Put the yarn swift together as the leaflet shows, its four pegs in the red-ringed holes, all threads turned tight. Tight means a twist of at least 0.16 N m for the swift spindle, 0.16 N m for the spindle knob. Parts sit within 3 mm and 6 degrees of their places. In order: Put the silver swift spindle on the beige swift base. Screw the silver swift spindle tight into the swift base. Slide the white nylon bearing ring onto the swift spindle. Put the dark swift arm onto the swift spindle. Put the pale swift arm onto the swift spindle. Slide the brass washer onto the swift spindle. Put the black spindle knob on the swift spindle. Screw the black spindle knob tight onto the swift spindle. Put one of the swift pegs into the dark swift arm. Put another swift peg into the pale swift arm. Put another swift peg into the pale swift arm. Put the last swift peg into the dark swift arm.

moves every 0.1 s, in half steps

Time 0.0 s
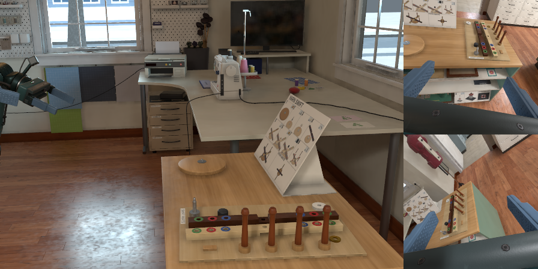C517 R427542400590536524509539408110e376586347 L393574576589544489485505401110e314618597

R500500500500500500460 L500500500500500500460
R498506500498496502460 L507506491500504500460
R496516502497490508460 L520518476500510502460
R496530502495486512464 L536532459498516504460
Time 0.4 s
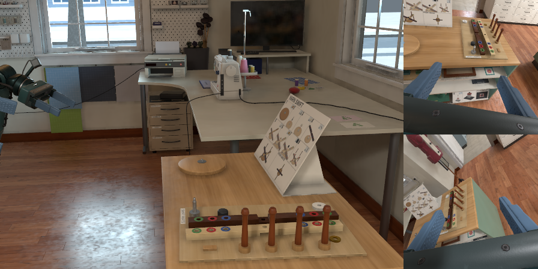C517 R427544401587540528512538408083e377587347 L396577572588545485481505402084e314618596

R494540503491480517500 L549542443498522504460
R492546505488476521500 L556550435498526504460
R490548505486474523500 L560554430498528504460
R490550503486474521500e494516501 L560554430498528504460
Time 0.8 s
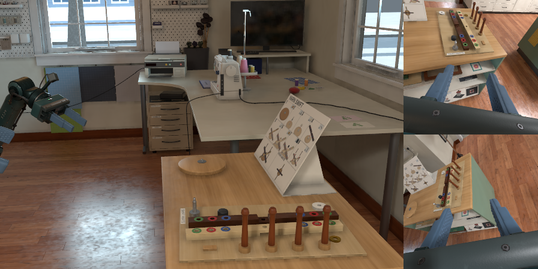C517 R425554402574555538523532408060e380592349 L408588558582548468462503407048e315616598

R490550501486474521500e488516497 L562554428500528504460
R490548501486474521500e481508494 L560552428500528504468
R490546501486476519500e481504494 L556552435500526504500e548468520
R490546501483476518500e481502494 L555552439498526504500e574516497
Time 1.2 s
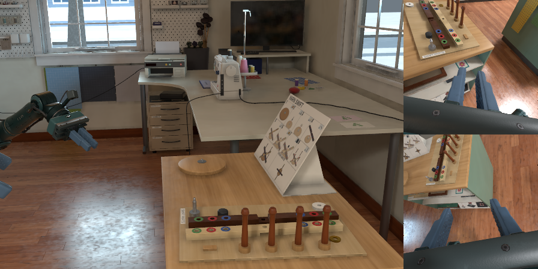C517 R423565402557569544536527411060e376594348 L421600544572551453445502417013e322607603

R490548501482474518500e481498494 L558550435498528504500e593546480
R490548499482474518500e481494492 L554548435500524504500e590550470
R490548497482474518500e483494493 L549542443502516502500
R490548499479474516500 L538532456
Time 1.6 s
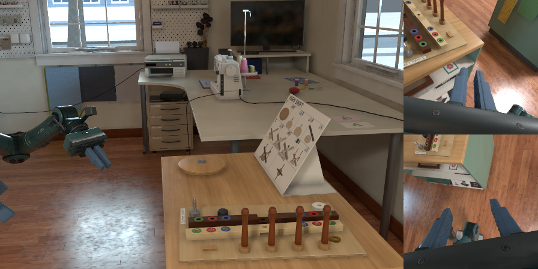C517 R421575401539581543550521416060e373593347 L432609532563553443433500426012e340616598

R488548499479474516500 L530522471500502500500
R488548497479474514500e490488495 L518514482
R490548495479474514500e483484491
R490546495477474512500e491482495
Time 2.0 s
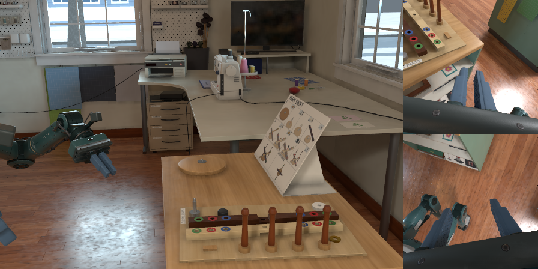C517 R419584401524590537562515423060e370591346 L435612528563553443433500426012e345620594

R491546495477474512500
R492546497477474512500
R491546495477474510500 L500500500
R491546495477474508500
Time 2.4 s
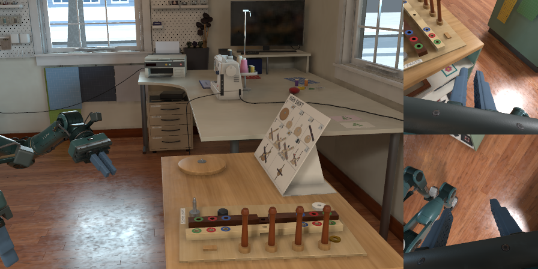C517 R416595400509597522577508437060e370588345 L435612528563553443433500426012e345620594

R491544493477474508500
R493544493474474506500
R493542495474474506500
R493546495480478504500
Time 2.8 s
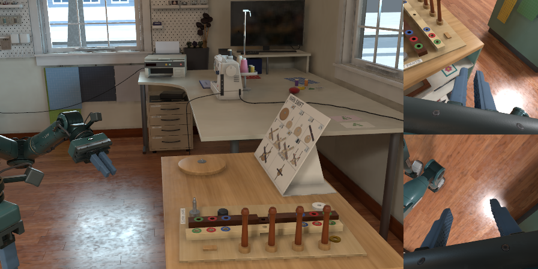C517 R415605398501600505588502452060e370582344 L435612528563553443433500426012e345620594

R496552496486486503500
R496552496492494501500
R496540498
R496528500500500500500
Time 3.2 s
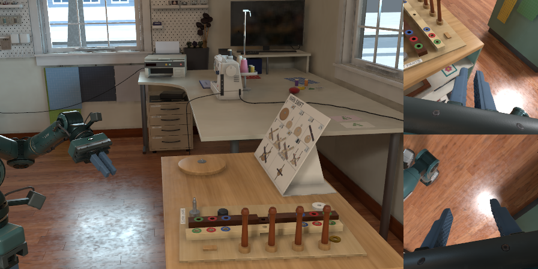C517 R414615398500600500590500456060e369588345 L435612528563553443433500426012e345620594

hold
hold
hold
R500500500 B501501501
B504503502
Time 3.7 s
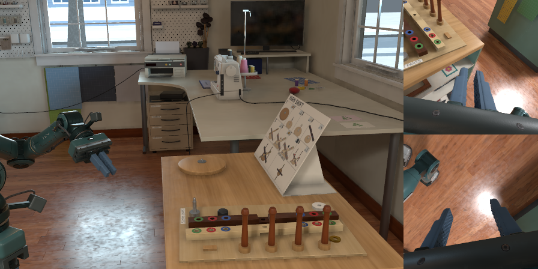C517 R414616398500600500590500456060e369589345 L435612529563553443433500426012e345620595

B508507505
B512511508
B517515511
B521519514
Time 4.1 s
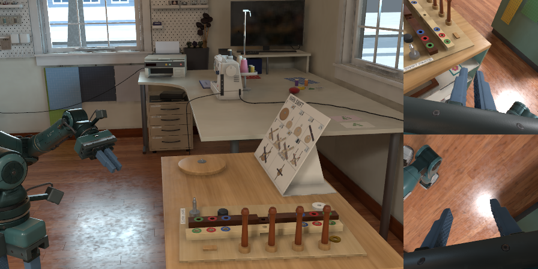C517 R419616405500600500591500458060e376589351 L438612536564553445435500424012e346620600

B525523517
B528526519
B531529521
B534532523
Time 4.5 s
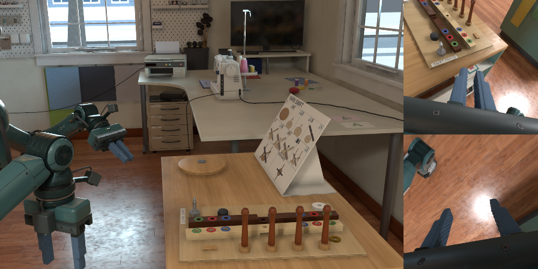C517 R434616426500600500593500464060e392589367 L444612558568553449440500420012e348620614

B537534525
B539536526
B541538527
B542539528
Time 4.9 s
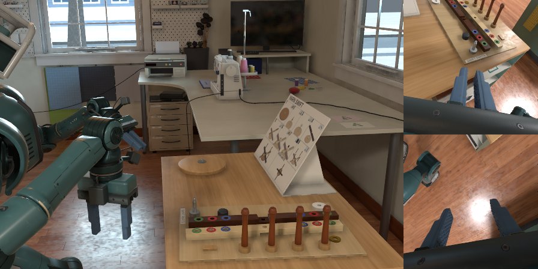C517 R451616454500600500596500471060e413589391 L450612586571553454446500416012e350620634

B542539529
B543540529
B543540529
B542540529
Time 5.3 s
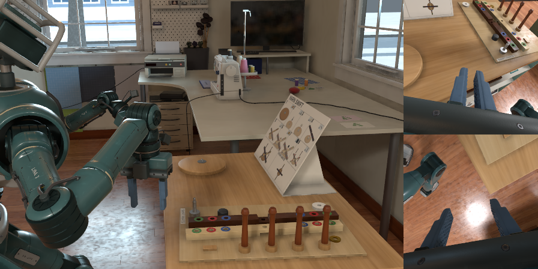C517 R466616486500600500598500480060e434589420 L454612618575553461454500411012e351620656

B541539528
B540537527
B539535526
B536533524
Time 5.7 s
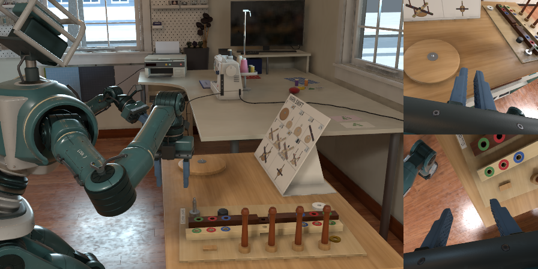C517 R478616516500600500599500488060e451589448 L455612646578553467461500408012e349620677

B533531522
B530528520
B527524518
B523521516
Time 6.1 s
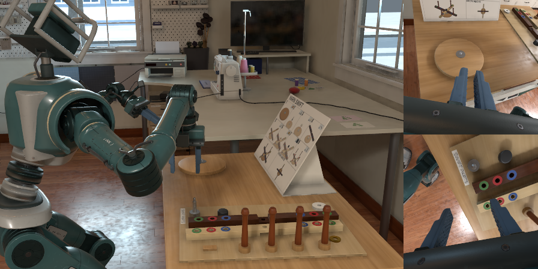C517 R485616539500600500600500493060e463589470 L455612667580553471466500406012e347620693

B519518513
B515514510
B511510507
B507505504
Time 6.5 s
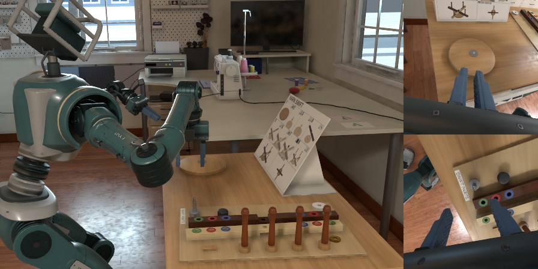C517 R488616550500600500600500496060e468589482 L454612677581553474469500405012e345620701

hold
hold
hold
hold
hold
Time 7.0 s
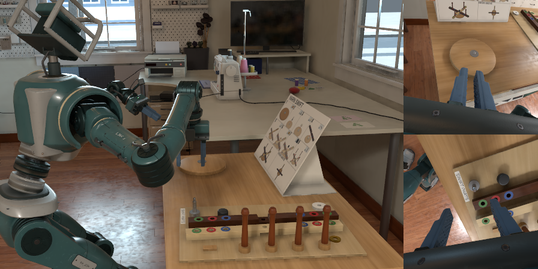C517 R488616550500600500600500496060e469589483 L454612678581553474469500405012e345620701

R500480500500496500500 L500520498
R500456500500492500500 L502544496
R500432500500488500500 L504568496
R500418500500484500500 L504582496
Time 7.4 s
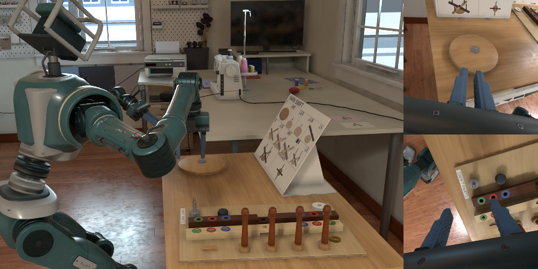C517 R488607550500600500600500502060e470581483 L455620677580553474469500405012e343623699

R500424500500476500500 L504580496500498500500
R502448498500470500500 L502568496
R504506496500468500500 L502550496
R506560497500470500500 L502534498
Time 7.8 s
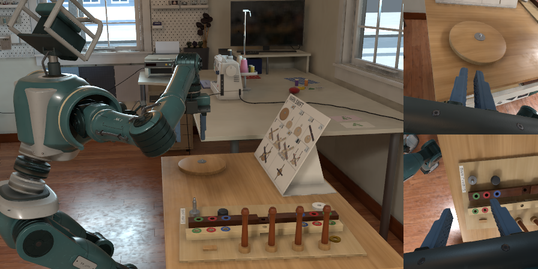C517 R488598549500600500598500522060e470573483 L455635676581553474470500405012e339627694

R506594497498476500500 L502518498
R504600498498480500500e490590497
R502600498500482500500e477568492
R504596496500484500500e471542487
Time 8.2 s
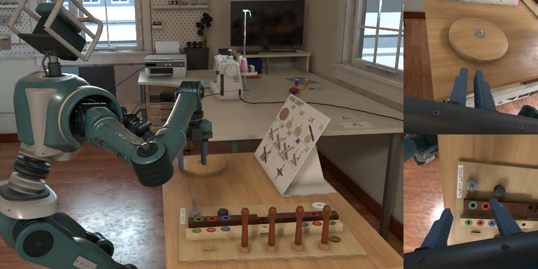C517 R489618549500600500593500538060e468590482 L455638676581553474470500405012e339628694

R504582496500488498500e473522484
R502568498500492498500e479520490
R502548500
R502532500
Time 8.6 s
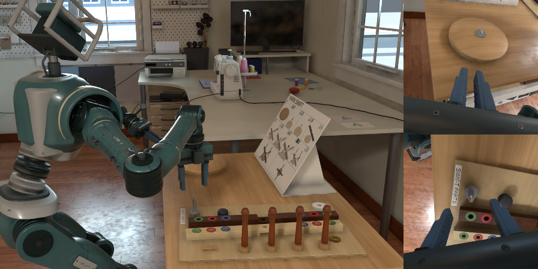C517 R490633548500600500590500544060e463595480 L455637676581553474470500405012e339628694

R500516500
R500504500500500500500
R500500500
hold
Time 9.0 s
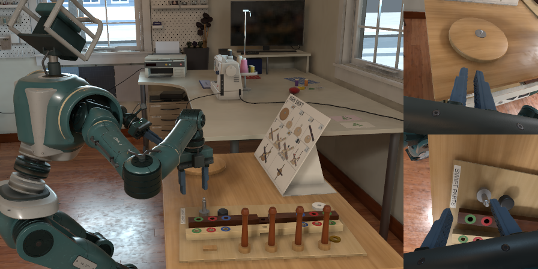C517 R490635548500600500590500544060e463595480 L455637676581553474470500405012e339628694

hold
R504500500500496500500
R510500501500488500500
R516500503500480500500
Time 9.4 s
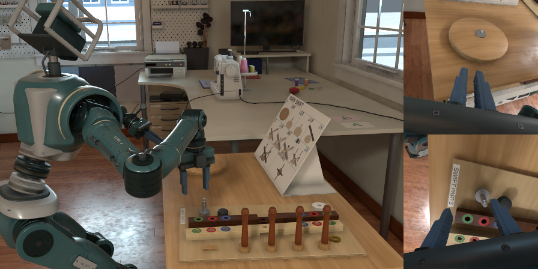C517 R491635548500600500587500549060e463595480 L455638676581553474470500405012e339628694

R522500502500476500500
R522498502500476500500
R520498502500478500500
R518500500500484500500
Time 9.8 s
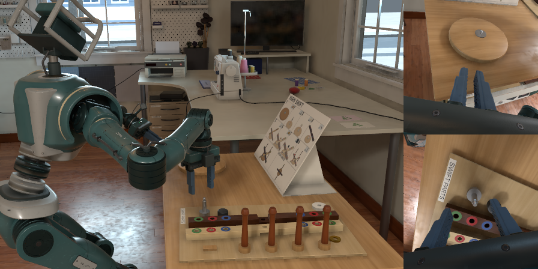C517 R496635549500600500578500563060e465590481 L455638676581553474470500405012e339628694

R516500501500490500500
R510500501500494500500
hold
hold
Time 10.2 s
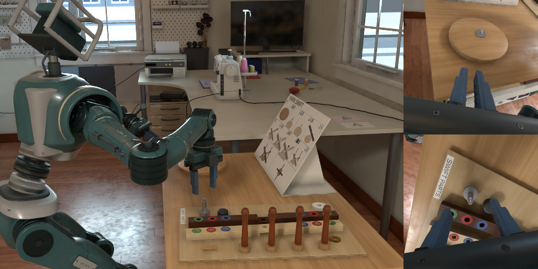C517 R498635549500600500575500566060e467588481 L455637676581553474470500405012e339628694

R500520500
R498542500500500500490
R500558498
R500564498
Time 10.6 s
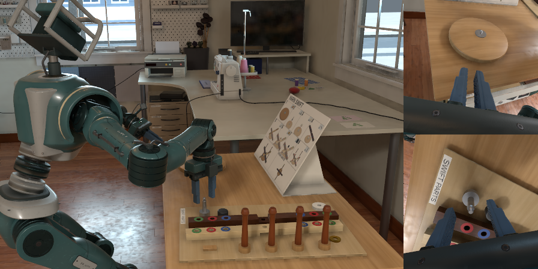C517 R497645549500600500575500566050e466589481 L455637676581553474470500405012e339628694

R500556500
R500542500
R500530500e506484501
R500522500
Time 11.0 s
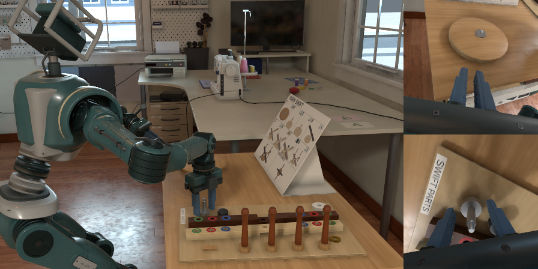C517 R497653549500600500575500566050e467587481 L455638676581553474470500405012e339628694

R500512500
hold
hold
R500500500500500500460
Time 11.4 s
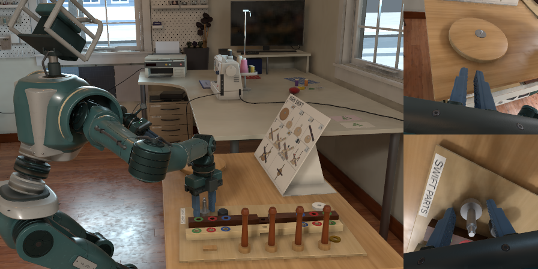C517 R497654549500600500575500566050e467586481 L455637676581553474470500405012e339628694

R500500500500500500460
R500500500500500500460
R500500500500500500463
hold
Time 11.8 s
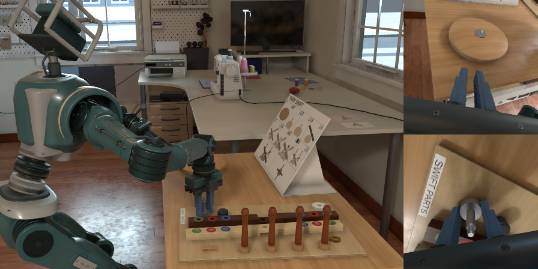C517 R497654549500600500575500566032e467586481 L455637676581553474470500405012e339628694

hold
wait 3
R500500502e498512500
Re494524499
R500498502e492532501
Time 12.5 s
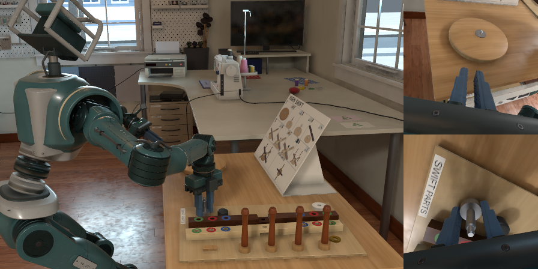C517 R497654549500600500575500566031e467589481 L455637676581553474470500405012e339628694

R498480502e492530501
R498460504e498512502
R501462516500498500500e515486507
R502476526500496500500e526484516
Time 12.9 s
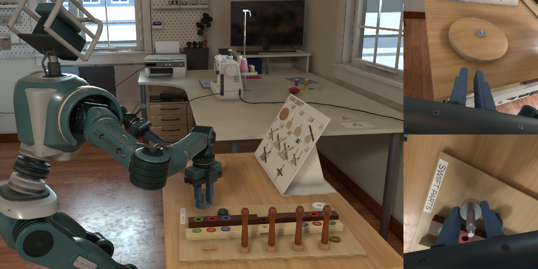C517 R497648551500600500575500566031e467591482 L455638676581553474470500405012e339628694

R503484530500496500500
R501486534500496500500
R501488536500496500500
R503492552500492500500
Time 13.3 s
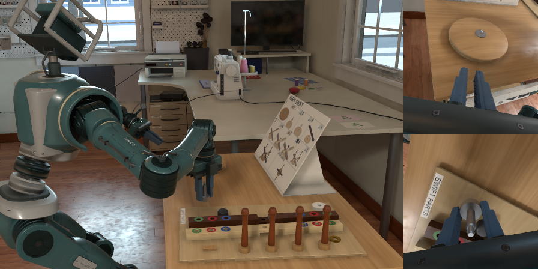C517 R498646557500600499573500568031e471599488 L455638676581553474470500405012e339628694

R503496582500488500500e542578583
R503496606500484500500e555558601
R504494614500484498500e560526605
R506494612502484498500e555502599
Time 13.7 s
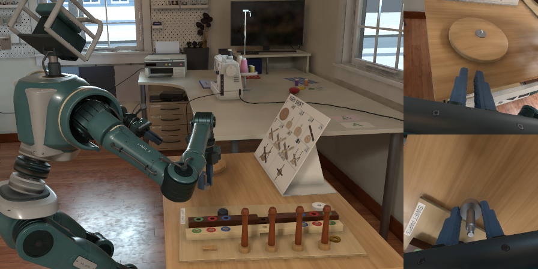C517 R499645580500600499564501577031e482611508 L455638676581553474470500405012e339628694

R504496612502484500500e551486598
R504496612502484500500e545476596
R504496610502484500500e539468595
R506496612502484500500e533462595
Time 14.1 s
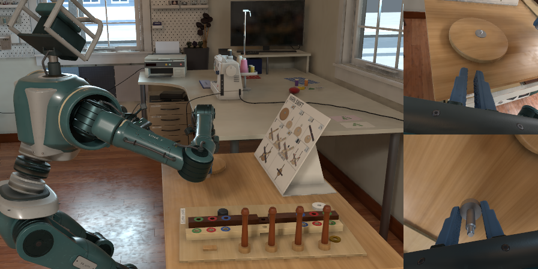C517 R499644601500600499556501583031e492606529 L455637676581553474470500405012e339628694

R506496610502486500500e523466598
R506496612502486500500e509482604
R504496610502484500500e497492607
R504496610502484500500e490490607
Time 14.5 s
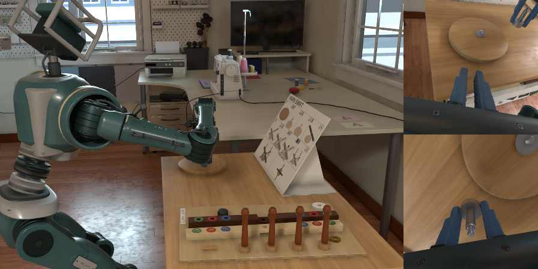C517 R501644628500600499545501589031e495601552 L455638676581553474470500405012e339628694

R504496610502486500500
R503498602502490500500
R502500588502494500500
R502500568
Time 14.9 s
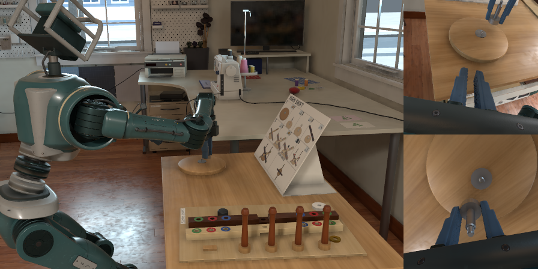C517 R501643648500600499539501592031e490597573 L455638676581553474470500405012e339628694

R502498550
R502500528
R501500512
hold
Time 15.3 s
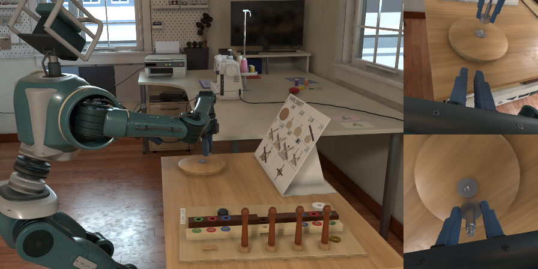C517 R502643653500600499539500592031e487595580 L455637676581553474470500405012e339628694

hold
R484506505
R471512511
R471516511
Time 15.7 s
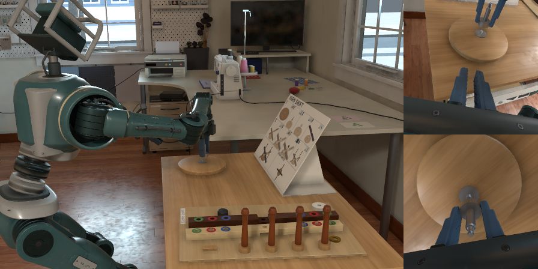C517 R498645655500600500539500592031e487596581 L455638676581553474470500405012e339628694

R480514506
R490514503
R496514500
R500514500
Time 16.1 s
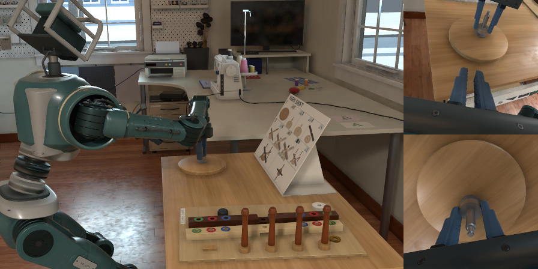C517 R496648655500600500539500592031e486598582 L455638676581553474470500405012e339628694

R500512500
R500510500
hold
hold
R500504500500546500500 L520506496
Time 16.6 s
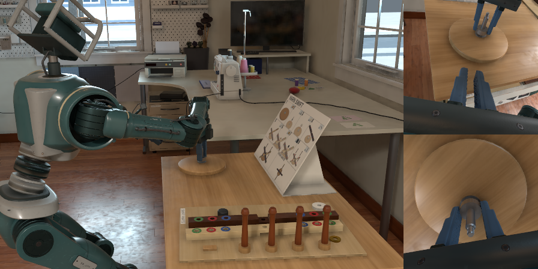C517 R496649655500600500539500592031e486599582 L455637676581553474470500405012e339628694

R500506500502592498500 L543512490
R500506500502612498500 L569518482
R500506500502612500500e492520501 L584522478
R500504500502612500500 L590524478
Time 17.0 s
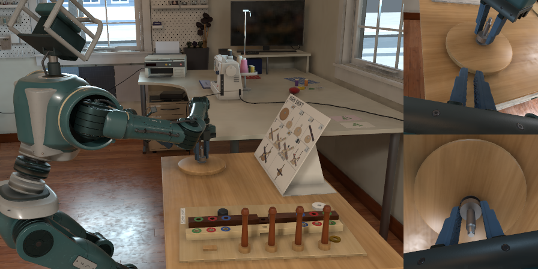C517 R496649655500600500591500542031e485601582 L469641673581553474469500405012e352634691

R500504500502612498500 L584524478
R498504500502614498500 L567526484
R498504500502614498500 L547528488
R498504500500614500500 L526528494
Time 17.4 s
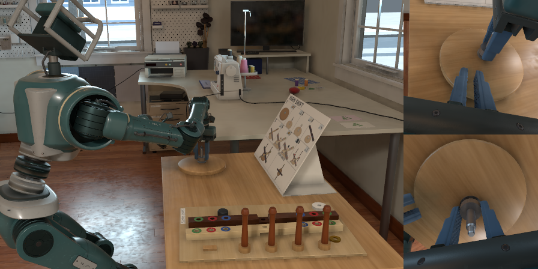C517 R496649655501600500592499461031e483604582 L483647669580553474469500405012e366637686

R498504500500612500500e486520505 L508526499
R498506500502612500500 L500522502
R498506500502614500500 L500516500
R498506500500612500500 L500510500
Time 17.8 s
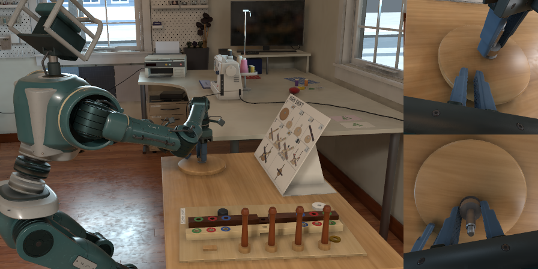C517 R496649655501600500534500406031e481607583 L484651669581553474470500405012e367638685

R498504500500614500500e494508503 L500510500500500500500
R498506500502614500500
R498504500502614500500e500502500
R498504500500614500500
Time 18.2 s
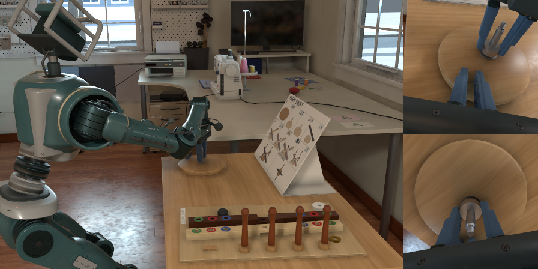C517 R496649655501600500464500407031e480609584 L485651669582552474470500405012e366638684

R498504500500614500500
R498504500502612500500
R498504500502604500500
R498504500500566500500
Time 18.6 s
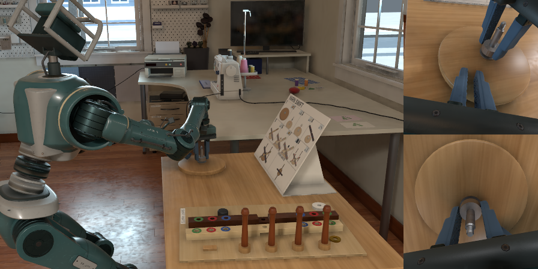C517 R496649655501600500404501472031e478611585 L485651669582552474470500405012e366638684

R498504500500526500500
hold
hold
R498504500500498500510
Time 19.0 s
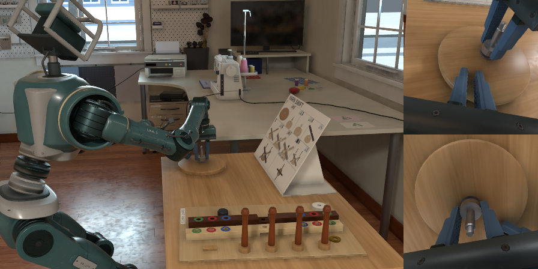C517 R496649655501600500401501483031e478611585 L485651669582552474470500405012e366638684

hold
R500504500500500500500
hold
R502500500500492500500
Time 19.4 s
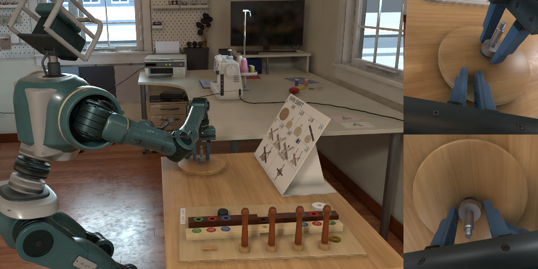C517 R496650655501600500401501483041e478612585 L485651669582552474470500405012e366638684

R500500500500454500500
R500500500498414502500
R502500500498394502500
R502500500498392500500
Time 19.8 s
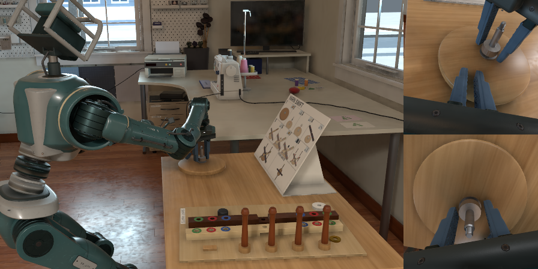C517 R496650655500600500423500436041e480609584 L485651669582552474470500405012e366638684

R500500500500390500500
R502500500500392502500
R502500500498390502500
R502498502498390500500e506488499
